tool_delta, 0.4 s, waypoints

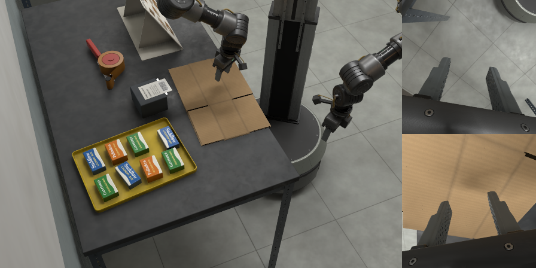R 60 1296 1392, -16 98 14, -64 0 -77, 50. L 428 1300 1088, -8 99 7, 64 0 77, 50. Base. Camera 1397, -1 77 64, 100 2 0

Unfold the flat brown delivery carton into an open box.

R499500500 L500500500500500500500 B500500363
